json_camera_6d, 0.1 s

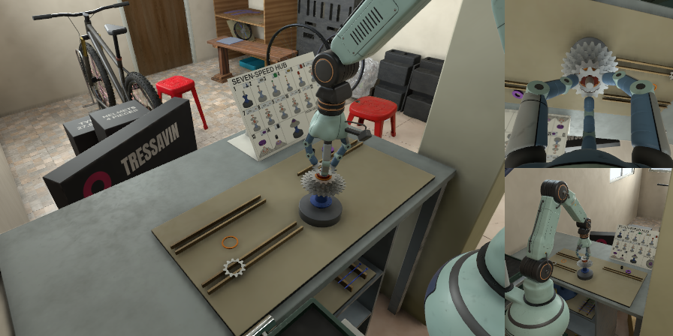R 184 -11 848, 4 81 59, -95 22 -24, 42, tips 0 -26 147, 28 15 146, -25 15 147. Base. Camera 1490, -4 -81 -58
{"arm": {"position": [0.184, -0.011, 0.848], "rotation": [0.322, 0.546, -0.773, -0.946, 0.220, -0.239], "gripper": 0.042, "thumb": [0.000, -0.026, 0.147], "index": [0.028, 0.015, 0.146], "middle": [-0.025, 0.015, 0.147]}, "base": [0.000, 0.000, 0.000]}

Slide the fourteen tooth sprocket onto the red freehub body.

{"arm": {"position": [0.184, -0.006, 0.851], "rotation": [0.322, 0.547, -0.773, -0.946, 0.215, -0.242], "gripper": 0.027, "thumb": [0.000, -0.004, 0.136], "index": [0.000, 0.000, 0.132], "middle": [0.003, -0.002, 0.131]}, "base": [0.000, 0.000, 0.000]}
